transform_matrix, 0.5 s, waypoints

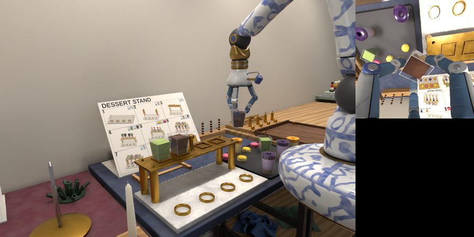R 413 48 225, 0 0 -100, 61 79 0, 46, tips 0 -28 145, 30 14 146, -29 14 146. Base. Camera -152 753 399, 78 -58 -22, -61 -79 -4
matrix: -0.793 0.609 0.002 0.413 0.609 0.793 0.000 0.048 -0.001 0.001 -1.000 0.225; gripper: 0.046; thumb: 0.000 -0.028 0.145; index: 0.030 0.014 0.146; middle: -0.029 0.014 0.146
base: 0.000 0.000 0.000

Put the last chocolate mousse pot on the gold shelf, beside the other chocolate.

matrix: -0.998 0.063 -0.001 0.422 0.063 0.998 0.005 0.190 0.002 0.005 -1.000 0.260; gripper: 0.032; thumb: 0.000 -0.026 0.144; index: 0.020 0.012 0.143; middle: -0.019 0.012 0.144
